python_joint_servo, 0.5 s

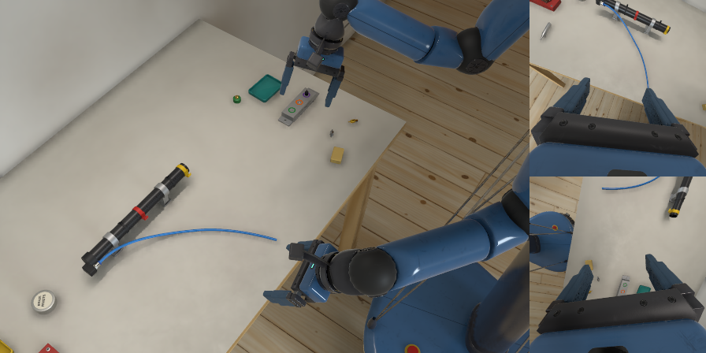R joints -20 18 101 12 -104 100, 530 -7 260, 15 26 -95, 95 22 21, 94. L joints 45 -12 114 36 -74 131, 429 393 195, 70 -9 -71, -6 -100 6, 94. Torso joints 845. Base. Camera 276 850 1170, 23 -54 -81, -93 -38 -1
right.servo_j([-0.348, 0.310, 1.754, 0.201, -1.820, 1.746])
right.gripper.move(0.094)
left.servo_j([0.793, -0.216, 1.986, 0.620, -1.295, 2.286])
left.gripper.move(0.094)
torso.move(0.845)
base.move(0.000, 0.000, 0.000)

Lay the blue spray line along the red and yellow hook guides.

right.servo_j([-0.346, 0.306, 1.762, 0.202, -1.823, 1.745])
left.servo_j([0.794, -0.220, 1.992, 0.620, -1.295, 2.286])
base.move(0.078, 0.066, 0.000)
